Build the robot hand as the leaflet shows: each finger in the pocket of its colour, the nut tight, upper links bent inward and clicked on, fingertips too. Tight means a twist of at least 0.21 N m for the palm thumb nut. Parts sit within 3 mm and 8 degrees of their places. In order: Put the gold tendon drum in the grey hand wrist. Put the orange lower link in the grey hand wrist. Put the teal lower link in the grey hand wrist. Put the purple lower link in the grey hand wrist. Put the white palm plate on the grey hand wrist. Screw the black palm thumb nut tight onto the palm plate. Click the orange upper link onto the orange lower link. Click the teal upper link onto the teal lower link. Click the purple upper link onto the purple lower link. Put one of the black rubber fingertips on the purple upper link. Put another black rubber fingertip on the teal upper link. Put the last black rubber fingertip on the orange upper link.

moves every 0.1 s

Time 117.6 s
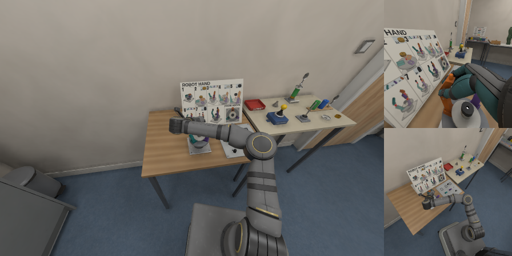C545 R511620385495573568598490517014t513528606i519554607m503554609e559585315 E509546

R501506503494497499500
R501506503493498499500
R500506504492499499500
R500506504492500499500
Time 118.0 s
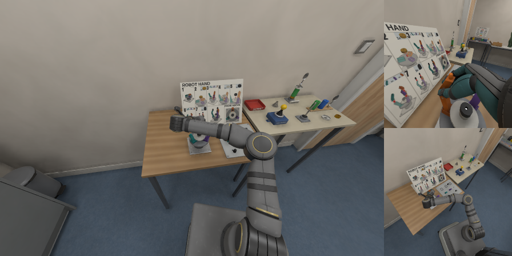C545 R511620385495577563597490520014t515528606i519555607m504554608e559585315 E509546

R500506504493500499500
hold
hold
hold
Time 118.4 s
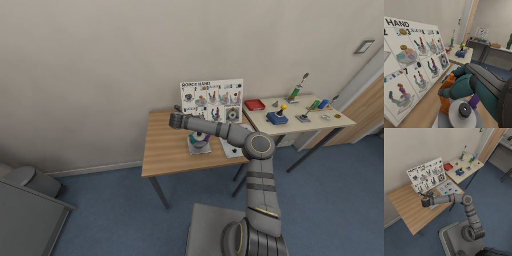C545 R511620386495580559597490521014t515528606i519555607m504554608e558585315 E509546

hold
R500503502503501501500
R500500500507502501500
R501498499510502502500
R501495498511502502500
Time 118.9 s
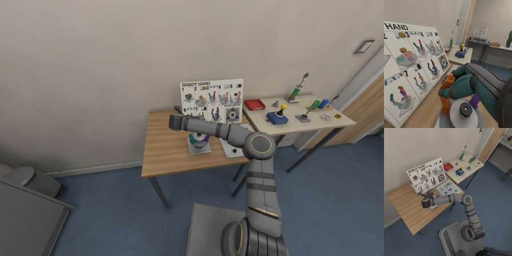C545 R511620385496577564598490519014t514528606i519555607m504554609e558585315 E509546

R501495498509502502500
hold
hold
hold
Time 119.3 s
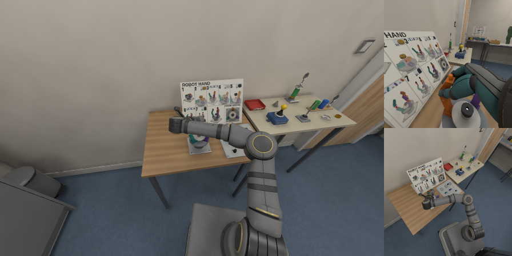C545 R511619385496571570598490516014t513528606i519554607m504554609e559584314 E509546

hold
R501499500
R501497500
R501494500
R501493500
R501492500
